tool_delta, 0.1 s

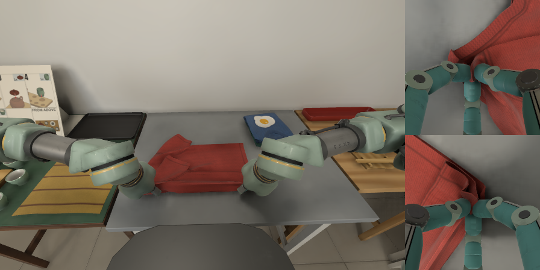R 147 461 280, -1 94 33, 3 33 -94, 1, tips 0 -10 144, 7 4 143, -6 5 143. L -167 461 271, -1 94 34, -3 -34 94, 2, tips 0 10 144, 8 -4 143, -7 -4 143. Base. Camera 486, 0 67 75, 100 0 0

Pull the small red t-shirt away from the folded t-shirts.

R500501500498500500499t500499500i500500499m499499500 L500499500502499500498t500500499i498501499m501501499 B500500500
